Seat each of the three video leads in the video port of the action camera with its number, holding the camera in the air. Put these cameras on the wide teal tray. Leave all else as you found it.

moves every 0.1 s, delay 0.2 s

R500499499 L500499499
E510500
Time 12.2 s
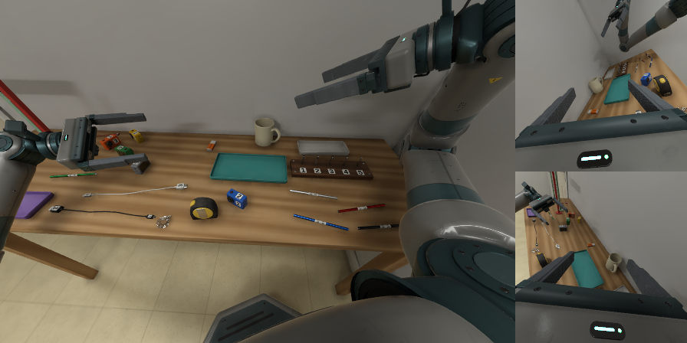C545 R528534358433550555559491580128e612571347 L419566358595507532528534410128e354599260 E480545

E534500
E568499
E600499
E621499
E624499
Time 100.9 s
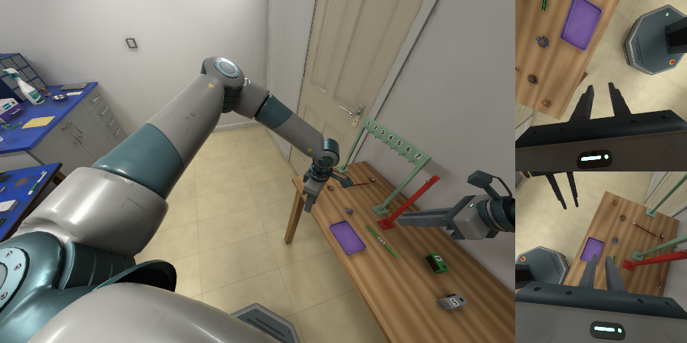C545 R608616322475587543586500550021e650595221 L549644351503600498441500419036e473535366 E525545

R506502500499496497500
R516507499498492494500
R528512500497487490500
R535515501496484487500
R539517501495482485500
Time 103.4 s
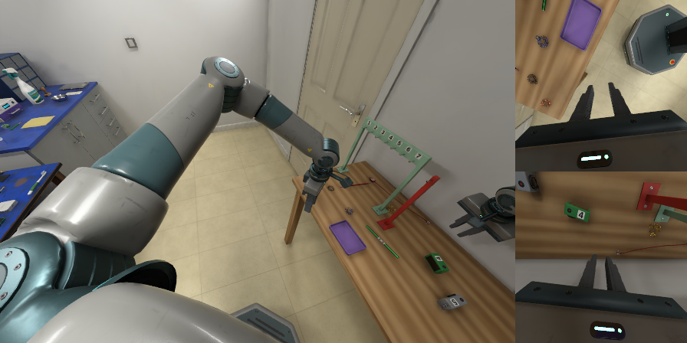C545 R680648327530594516477490597021e653586231 L549644351503600498441500419036e474534366 E525545

R523530529498487489500
R510535539499492493500
R498537546
R490534545500498498500
R488527537
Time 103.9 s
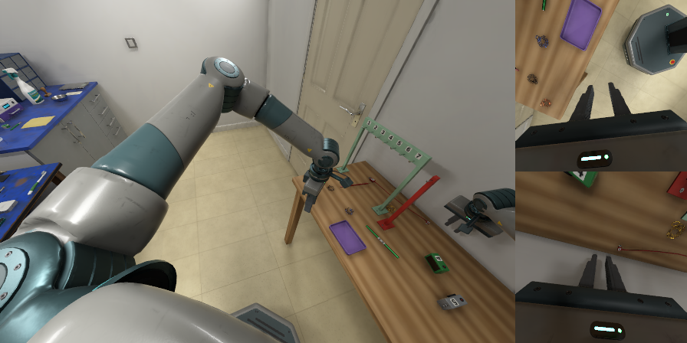C545 R691660338540590519458500591021e649589240 L549644351503600498441500419036e474534366 E525545

R491516523
R494507512
hold
hold
hold
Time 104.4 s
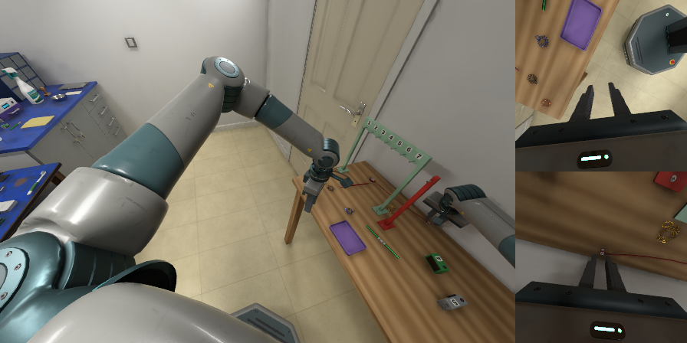C545 R688669349541589519457501590021e642594254 L549645351503600498441500419036e474534365 E525545

hold
hold
R499504499500498500500
R499509499501497500500
R500513499501497500500
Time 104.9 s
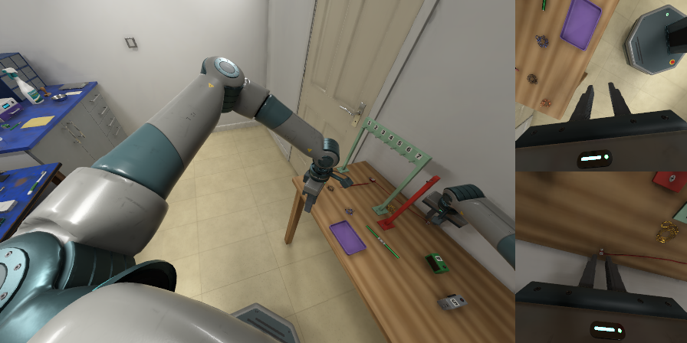C545 R688669350541589519457500590021e642594255 L549645351503600498441500419036e474534365 E525545

R500512500
R499510501500498500500
R499507500
R499505499
Re495506505
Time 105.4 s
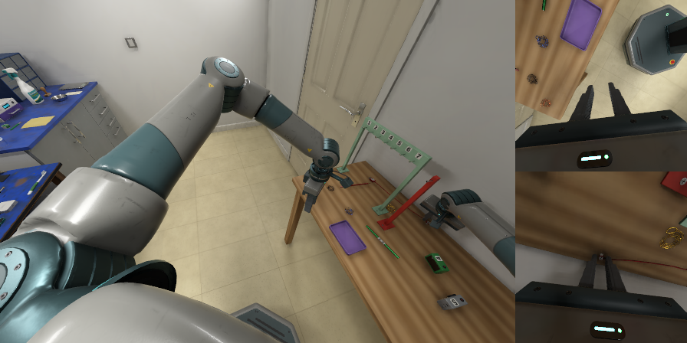C545 R688674350540589521454500589021e641596255 L549644351503600498441500419036e474534365 E525545

R499501499
hold
hold
R499501499500501500479
hold
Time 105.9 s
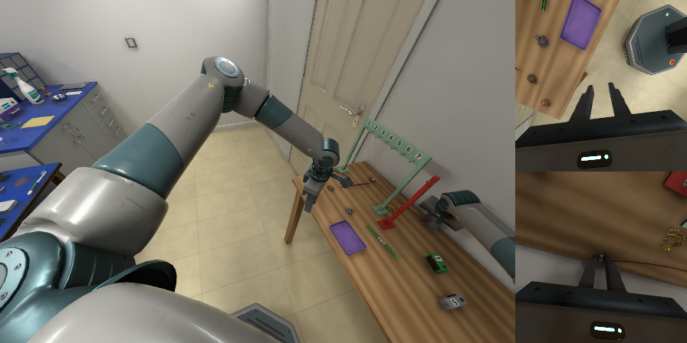C545 R689675350540589521454500589021e640597255 L549644351503600498441500419036e474534365 E525545

hold
R499501499
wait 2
R499490495500501500500
R500481488500503500500
R503476472500510500500
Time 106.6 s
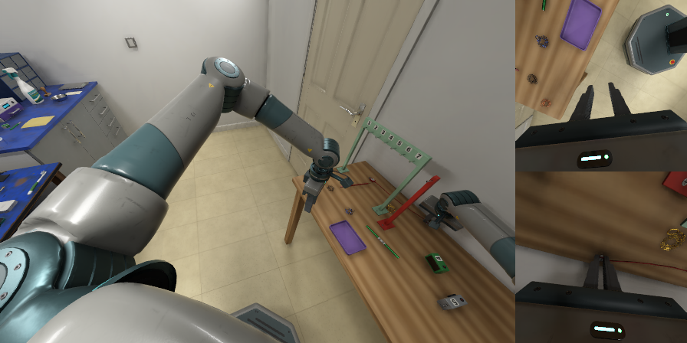C545 R689675350540589521454500589010e640597255 L549644351503600498441500419036e474534365 E525545

R505479455500517500500
R506486442500523500500
R507492436500525500500
R506497435499526500500
R506498434499526500500
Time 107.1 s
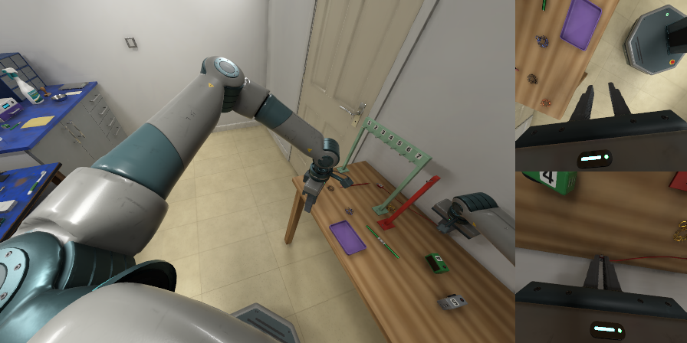C545 R690668336544589514472499596010e645595245 L549644351503600498441500419036e474534365 E525545

R504499434499526500500
R502498433500526500500
R500498434500526500500
R498499433500526500500e504500467
R496499434499526500500
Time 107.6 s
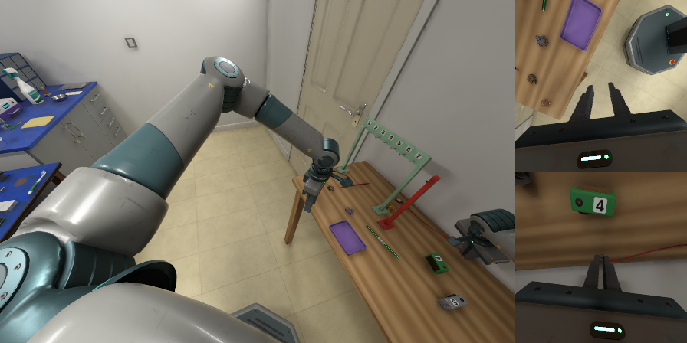C545 R692668309546589497507499600010e650594230 L549644351503600498441500419036e474534365 E525545

R494499434499526500500
R491498435499526500500
R487498436500526500500
R482498437500526500500
R477499438500526500500
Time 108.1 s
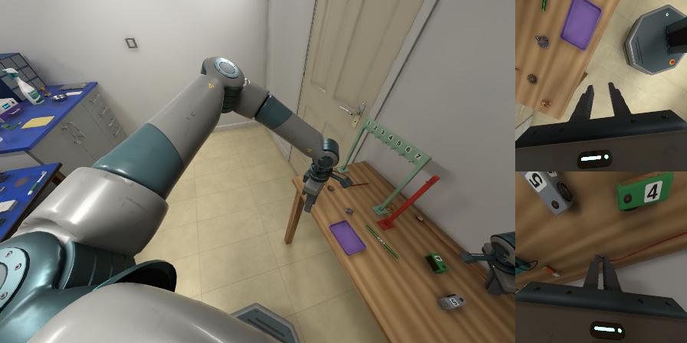C545 R691668283542589481542499591010e652592214 L549645351503600498441500419036e474535366 E525545

R470499442500526501500
R463499446499526501500
R456500452499526501500
R452502458499526500500
R457506467499522500500
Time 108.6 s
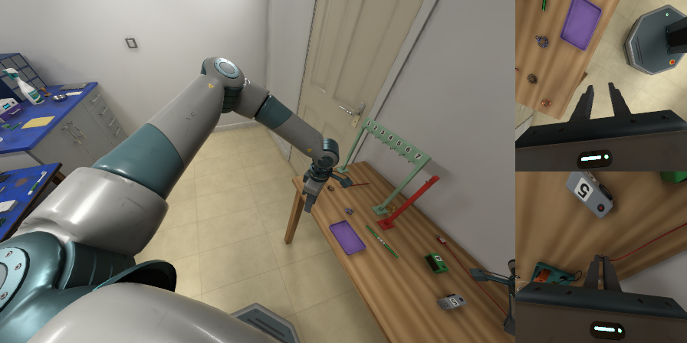C545 R680668260532589468572499570010e653588200 L549645352503600498441500419036e474535366 E525545

R466511477500518500500
R479515486500511501500
R489516493500506501500
R495513497
R498509500500501500511
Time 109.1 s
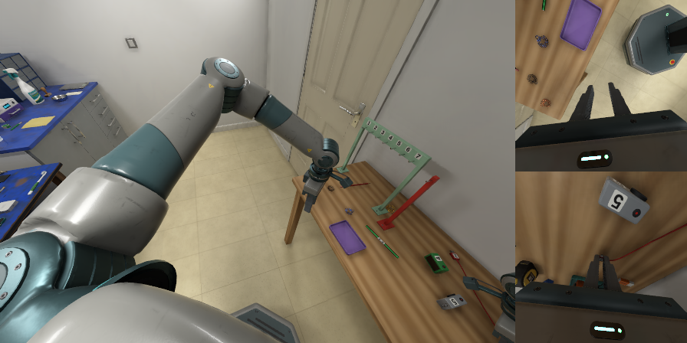C545 R667672249523589460587499549010e652588194 L549645352503600498441500419036e474535366 E525545

R498505500
hold
hold
R499499500
R499489500
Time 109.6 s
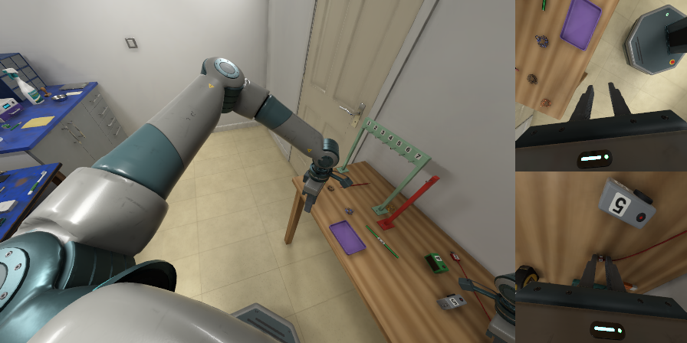C545 R666675248522589459588500547021e651590194 L549645352503600498441500419036e474535366 E525545

R498477502
R492468512
R486467522
R486476521
R491486514
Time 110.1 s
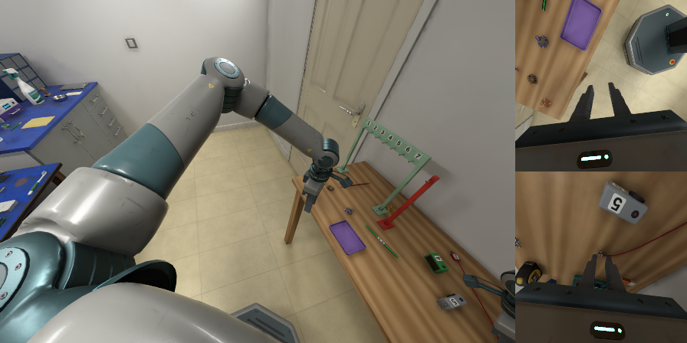C545 R665668250522589460588500547021e652588195 L549645352503600498441500419036e474535366 E525545

hold
hold
hold
hold
R492488505501500500500e505490506 L492490494498502498510
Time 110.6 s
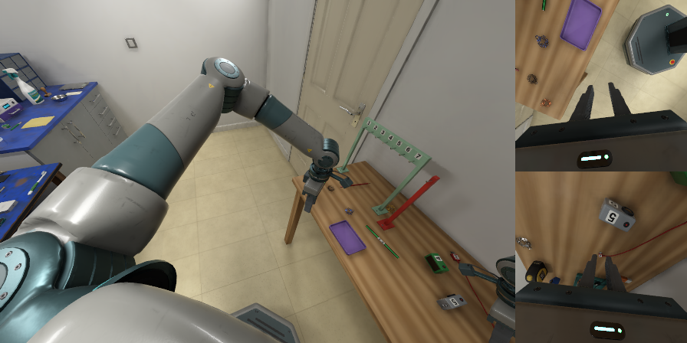C545 R662664255522589460588500547021e652589198 L549645352503600498441500419036e474535366 E525545

R484476511503500501500e509480508 L484480488495504496500
R473461519508500504500e510473506 L474467481492507493500
R463452524512500507500e509473500 L467459476490509492500
R456450530515500509500 L463454473489510491500
R452451533516500510500 L462452470488510490500
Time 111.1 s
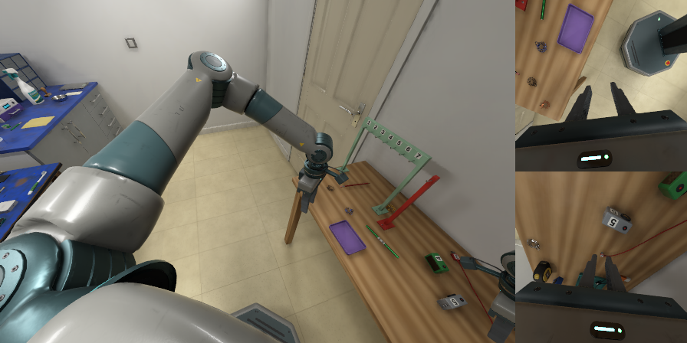C545 R657656259520591464588499548021e654584200 L544638348507599492437499422046e466532367 E525545

R449454536517499511500 L462451470488511490500
R447455537517499511500 L462451471487511490500
R446455538518499511500 L462450471487511491500e437498496
R445455539518500511500 L461450470487511491500e439499493
R445455539518500511500 L461449470487511491500e440501491
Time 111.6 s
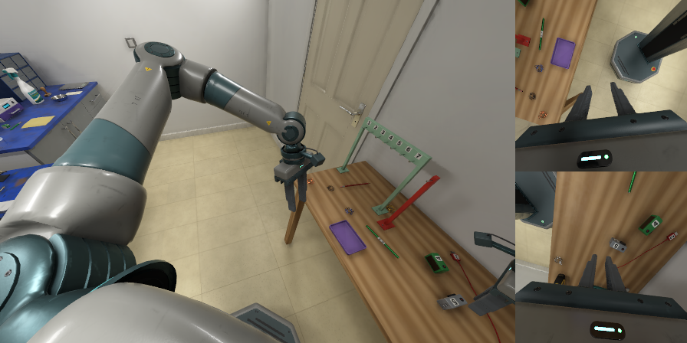C545 R638637273508599486587500548021e656577201 L530619336519595475426497432046e440528369 E525545

R445456539517500511500 L461450470487511491500e442504489
R446455539517500510500 L461450470487511490500e445506487
R446455539517499510500 L460450470487511490500
R446455538518499510500 L460449470487511490500
R445454538518499511500 L461450471488511491500
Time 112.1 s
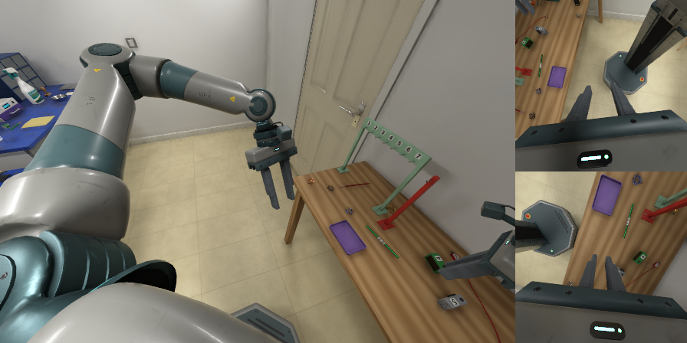C545 R617619289494599511587500548021e657578209 L515599325526586457417497445046e416527365 E525545

R445454538518500511500 L466457475489510492500
R446454538518500511500 L473465479491508494500
R447454538518499510500 L483478487
R447453538518499510500
R447453538518499511500
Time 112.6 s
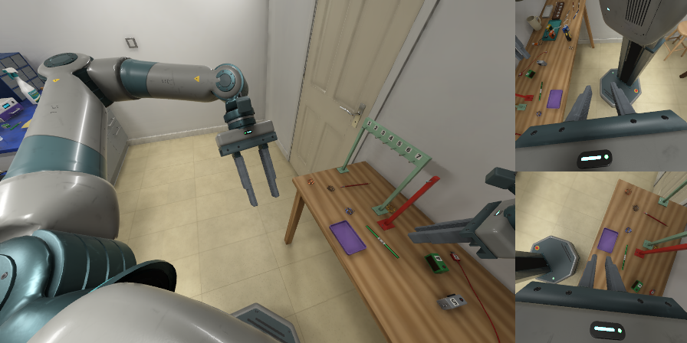C545 R595601305480592535587500549021e656581224 L501582315529576442410500456046e398531358 E525545

R448453536517499511500 L499498498
R454459530515499509500
R463467524512499507500
R477480514508500505500
hold
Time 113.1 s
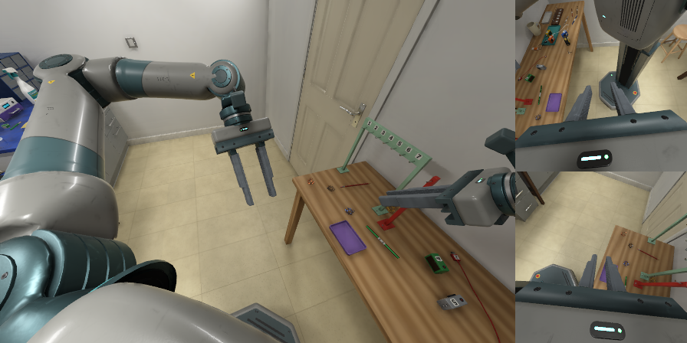C545 R575584320468578554587500550021e652582243 L500580314528575440410500457046e396531357 E525545

R496496501502500501500
hold
hold
hold
hold
hold
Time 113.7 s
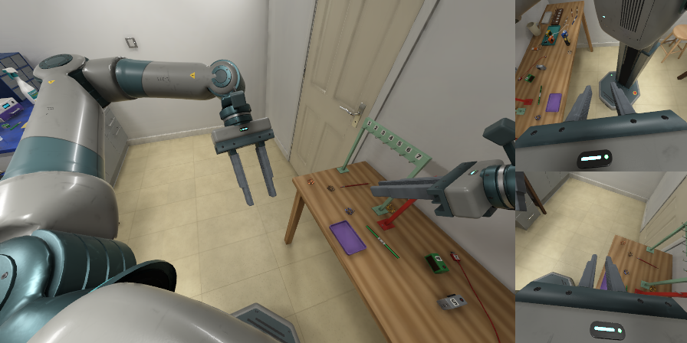C545 R571580322466574558586500550021e649583249 L500580314528574440410500457046e396531357 E525545

R501500498 L500500498
hold
hold
R500499499
L500499499
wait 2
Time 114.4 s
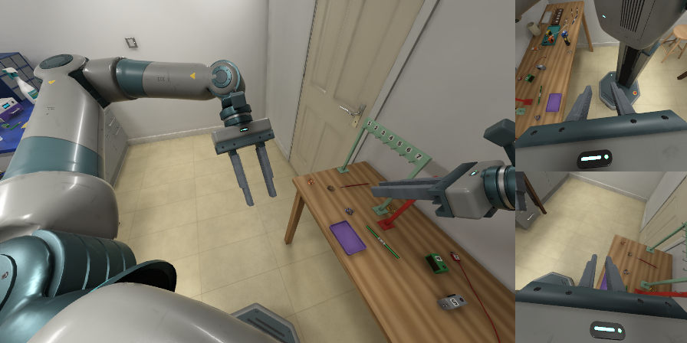C545 R571580322466574558586500550021e650583248 L500580314528574440410500457046e396531357 E525545

B499497497
B496491489
B492481477
B487470464
B483461452
B479453443
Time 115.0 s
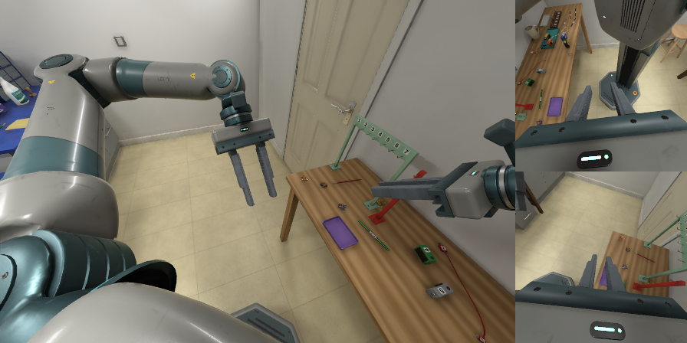C545 R572580322467575557586500550021e650583250 L501580313529574439410500457046e395531355 E525545

B476447435
B473443429
B472441425
B471440424
B471440425
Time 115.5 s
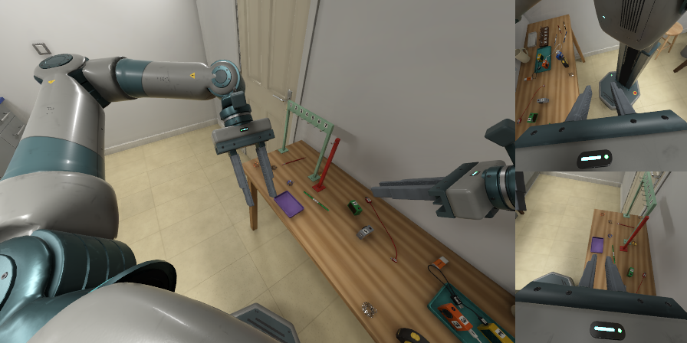C545 R571580322466574558586501550021e646583255 L500580313529574440410500457046e389531356 E525545

B472442427
B475447432
B478453440
B482460450
B486468461
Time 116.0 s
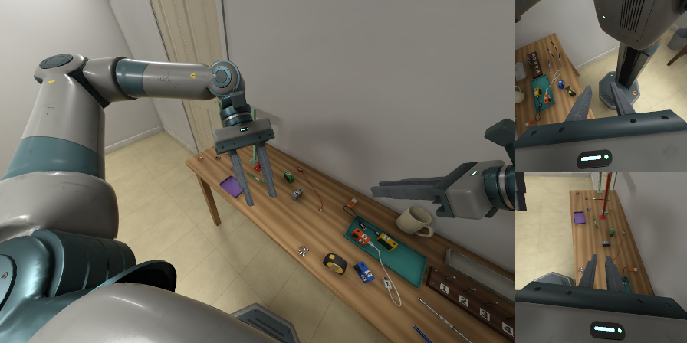C545 R571580322466574558586501550021e646583255 L500580313528575440410500457046e390531357 E525545

B491478472
B495488485
hold
hold
hold
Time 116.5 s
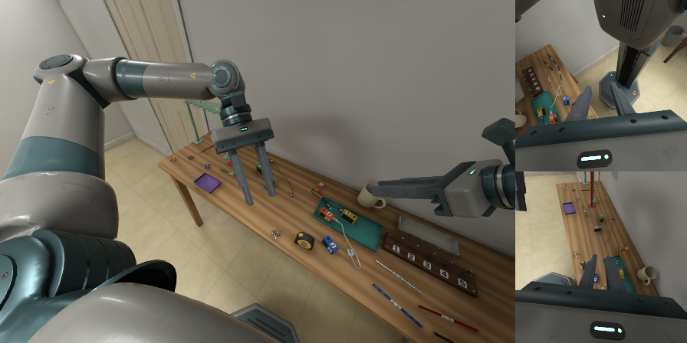C545 R571580323466574558586501550021e648583250 L500580314528575440410500457046e394531358 E525545

hold
hold
hold
hold
hold
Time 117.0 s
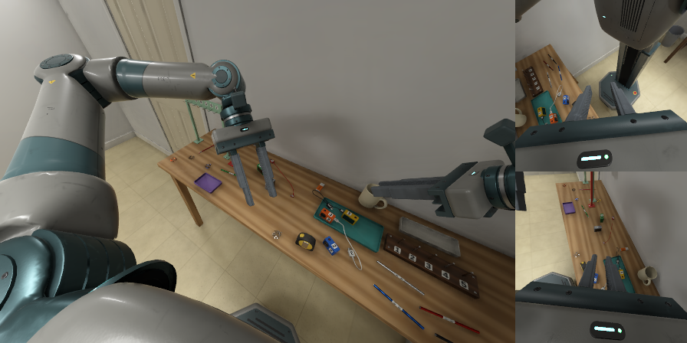C545 R571580322466574558586500550021e650583249 L500580314528575440410500457046e396531357 E525545

hold
hold
hold
hold
L509510495501500500500
L518522492502500501500
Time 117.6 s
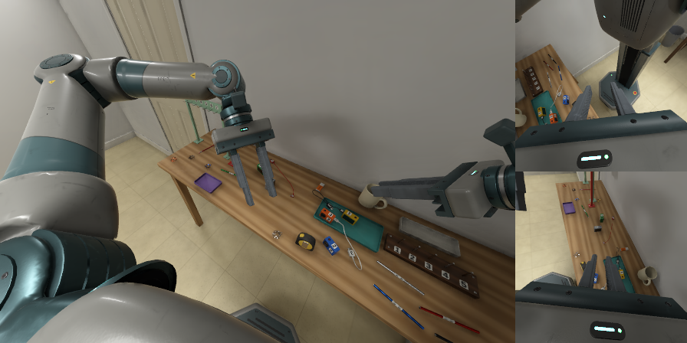C545 R571580322466574558586500550021e650583248 L500580314529574440410500457046e396531357 E525545

L530536488503500501500
L539546485503500502500e550508522
L544552483504500502500e558510523
L546554482504500502500e565510521
L546555481505500501500
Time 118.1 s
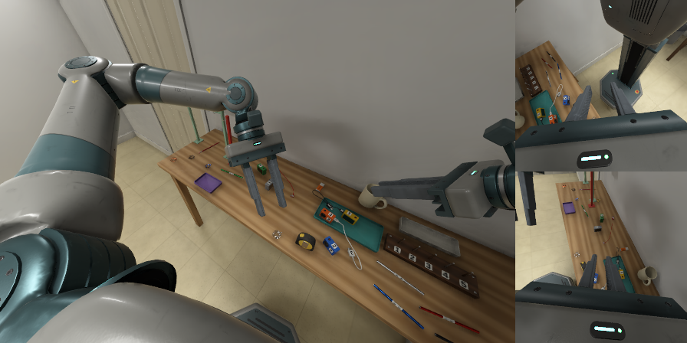C545 R571580322466574558586500550021e650583249 L508590311527576441410500457046e406533362 E525545

L546555481505500501500
L546555482505499501500
L546555482505499501500
L546555482504499501500e570521504
L546555482504499501500
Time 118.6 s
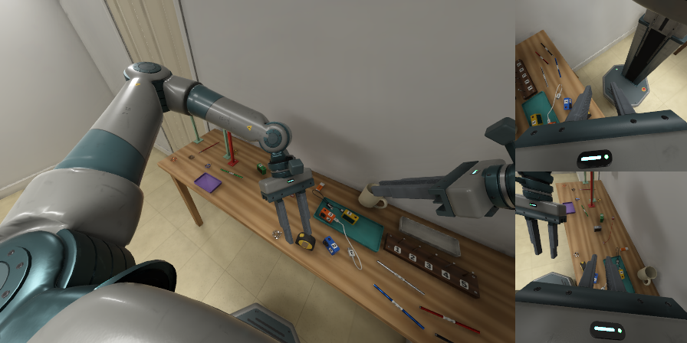C545 R571580322466574558586500550021e649583249 L527612304524580446409499458046e433538369 E525545

L546555483505499501500
L546556485505500501500
L547555491505500501500
L547555499505500501500
L546551514e543536487
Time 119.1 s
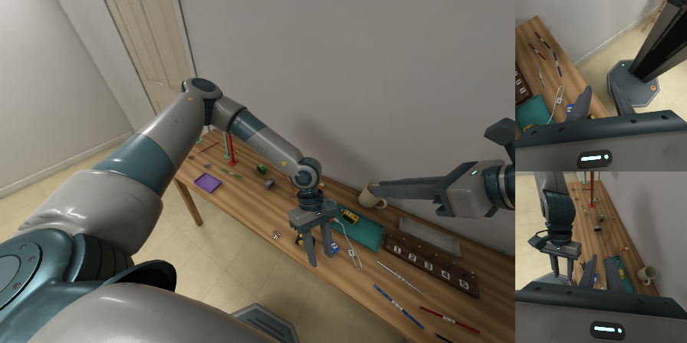C545 R571580322466574558586500550021e649583249 L546634297523584450409499458046e461548370 E525545

L542546529e531536488
L537537546
L530529556
L523520553
L516514544
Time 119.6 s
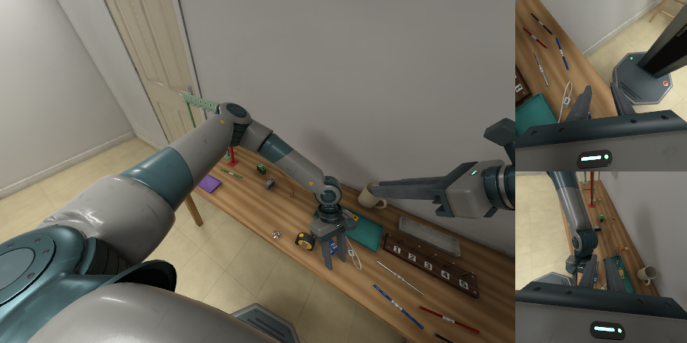C545 R571580322466574558586500550021e649583249 L564655303521586453409499458046e477562365 E525545

L509508528
hold
hold
hold
hold
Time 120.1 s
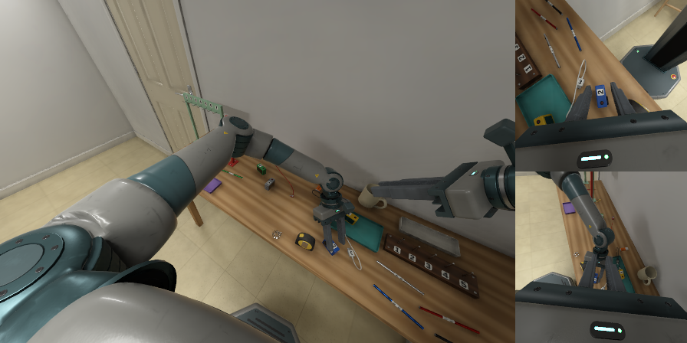C545 R571580322466574558586501550021e649583248 L571661319521586453409500458046e478570363 E525545

hold
hold
L499499500
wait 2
L499506500500499500500
L499513501
L499517501501499500500
L499515501
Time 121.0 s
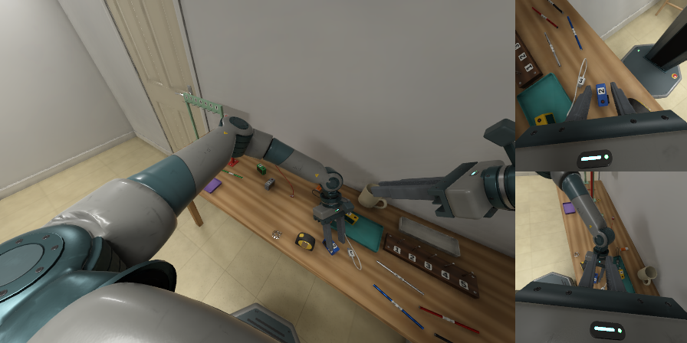C545 R571580322466574558586501550021e649583248 L571661320522586454410500457046e478570363 E525545

L499512500
L499509500
L500506500
L500504500
L499502499
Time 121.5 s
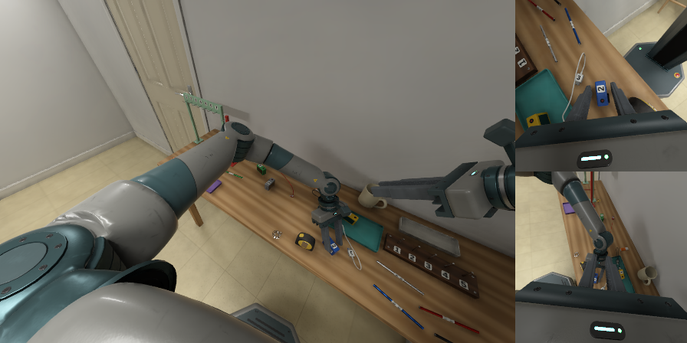C545 R571580322466574558586501550021e649583248 L571668320522586454410500457046e479574362 E525545

hold
hold
L499499499500500500460
L499499500500500500460
L499499500500500500465
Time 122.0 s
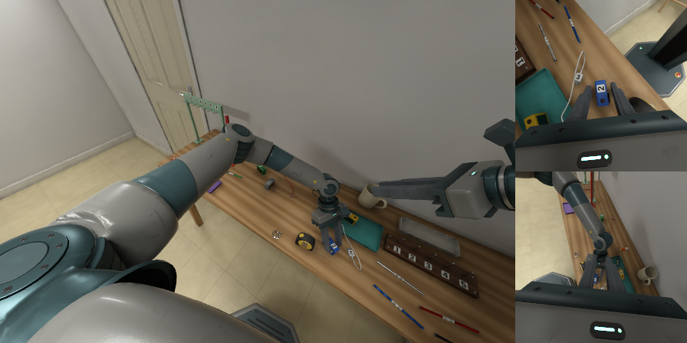C545 R571580322466574558586501550021e649583248 L571669320522586455410500457046e479575362 E525545

hold
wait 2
L499485499
L498472496
L493461483e497471507
R498500500 L486459467
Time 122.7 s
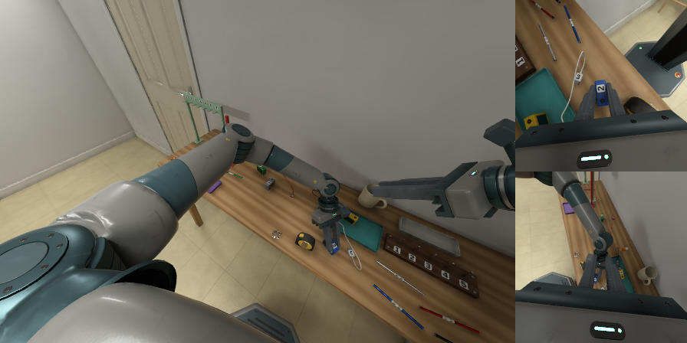C545 R571580322466574558586501550021e649583248 L571668320522586454410500457025e479574362 E525545

R495508507500497499500 L478465452
R490519516499495499500 L471473446
R485532528498491498500 L460476458
R482541537498489497500 L451474478498500500500e468476511
R479547541498487497500 L446473505e450478514
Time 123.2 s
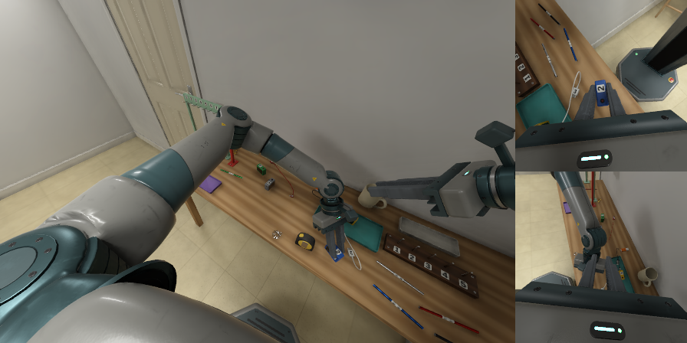C545 R570583324465575557585500552021e648585250 L566654308522587455410501456025e477562365 E525545

R479549543498487496500 L445473525e437483514
R479550543498487496500 L448474539498501500500e433489511
R479550543498487496500 L451475546e430490508
R480551542498486497500 L452476548498501500500e432491505
R480550542498486497500 L453476549
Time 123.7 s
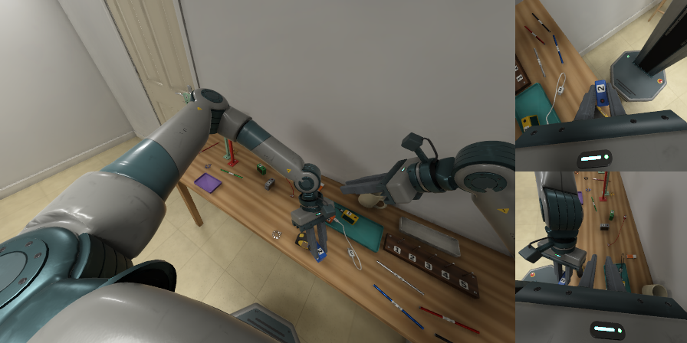C545 R563601340459578547575499566021e639596258 L546644308523586454410500456025e459552370 E525545

R481550542499486497500 L453476549498500500500
R480550543499487496500 L454476549
R481550543499487496500 L454476549499500499500
R481550542498487496500 L454476549499500499500e450493491
R482550541498487496500 L454476550e455492490
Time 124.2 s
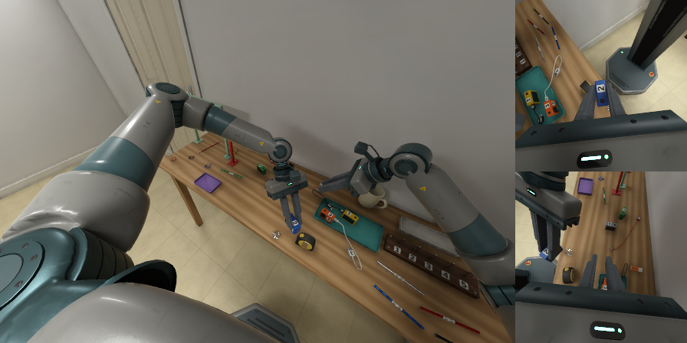C545 R555622358454581536560499580021e628603269 L528635328523585452410500456025e432549370 E525545

R482551540498487497500 L454476549499500500500e458493489
R484553538499487497500 L454477549499500500500e464493489
R485555536499487497500 L454476548498500500500
R487558532499487496500 L455476548
R489559527499487496500 L456476547
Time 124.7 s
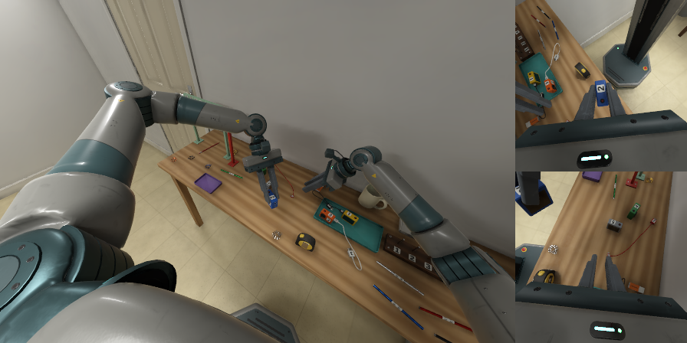C545 R548644375452584524544500590021e614605283 L509626349524584451410500456025e412546365 E525545

R492552520499491497500 L462480540499500500500
R495541514500495498500 L470483531
R498525508 L482489519
Le501496500
hold
